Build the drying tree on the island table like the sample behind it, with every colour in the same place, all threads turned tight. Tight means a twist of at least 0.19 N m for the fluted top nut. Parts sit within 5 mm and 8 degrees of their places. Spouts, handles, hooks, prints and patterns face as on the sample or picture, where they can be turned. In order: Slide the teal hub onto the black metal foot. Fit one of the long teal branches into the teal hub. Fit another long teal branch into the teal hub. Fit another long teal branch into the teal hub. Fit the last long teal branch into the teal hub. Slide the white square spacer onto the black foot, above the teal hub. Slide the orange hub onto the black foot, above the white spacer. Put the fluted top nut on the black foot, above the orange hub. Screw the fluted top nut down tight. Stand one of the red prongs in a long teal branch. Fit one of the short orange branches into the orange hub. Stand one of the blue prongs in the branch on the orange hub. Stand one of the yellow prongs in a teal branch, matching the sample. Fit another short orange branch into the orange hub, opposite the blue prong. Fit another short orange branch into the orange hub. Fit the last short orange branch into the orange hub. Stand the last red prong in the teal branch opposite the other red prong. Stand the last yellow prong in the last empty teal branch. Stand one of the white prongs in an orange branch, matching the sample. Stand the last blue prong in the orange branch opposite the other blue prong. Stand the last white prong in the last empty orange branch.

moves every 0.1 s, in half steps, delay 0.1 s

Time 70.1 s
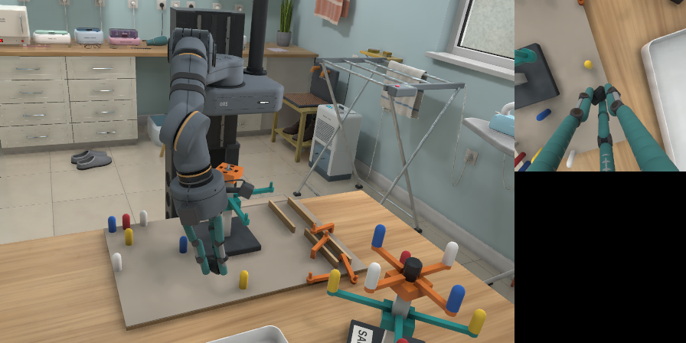C525 R493634428528596504575480437027e466540480

R491450531501480466500
R488456534500480465500
R486458538497480465500
R486458538497480465500
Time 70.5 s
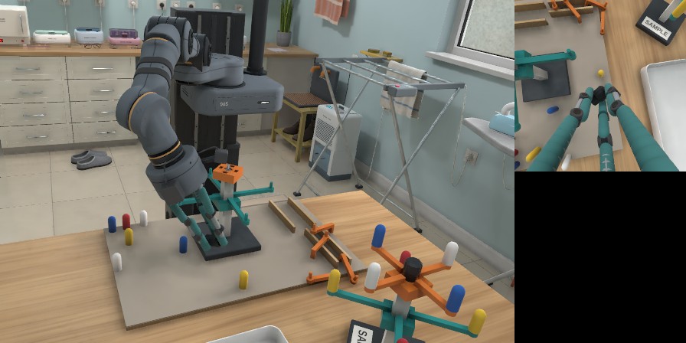C525 R491623435550586509577461450027e454537483

R486458541497482465500
R486462541495482466500
R486462543493482466500e450512520
R487462545493484466500
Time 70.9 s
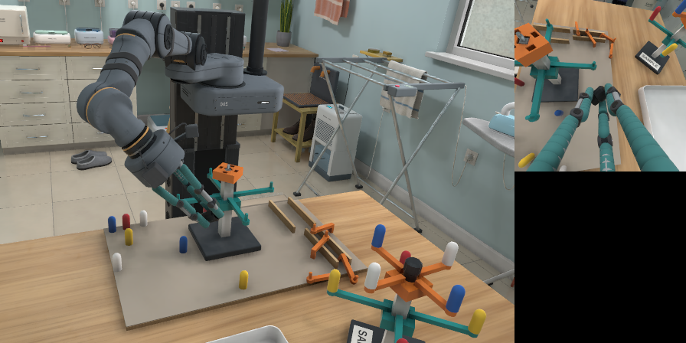C525 R488614443569572514570440463027e443537487

R490462545494486464500
R493464545491486464500
R496466548490486463500
R498466551490486466500
